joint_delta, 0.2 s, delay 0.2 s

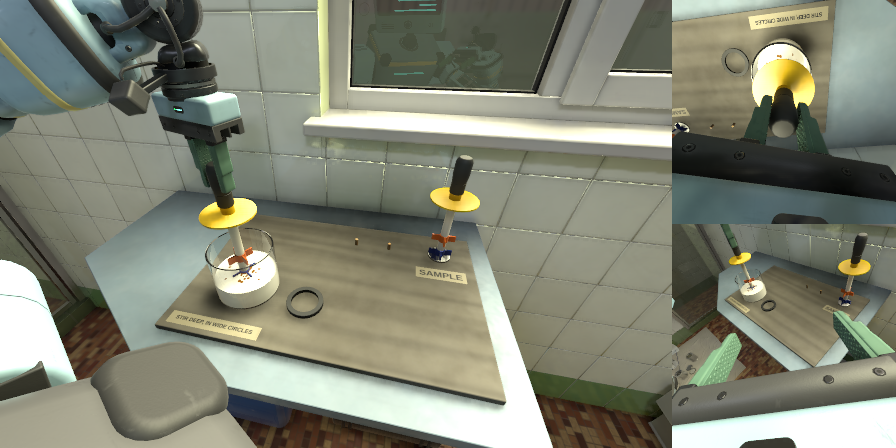R joints 90 25 -17 129 -93 85 2, 434 -57 288, 22 89 -40, 98 -22 5, 110. L joints 20 103 42 112 -67 108 -139, 388 443 242, 2 -1 -100, -16 99 -2, 28. Torso joints 294. Base. Camera 215 58 431, 62 54 -58, 66 -75 0

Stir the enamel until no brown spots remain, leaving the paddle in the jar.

R499500500500500500500500 L489504492507495488514490 B500500500
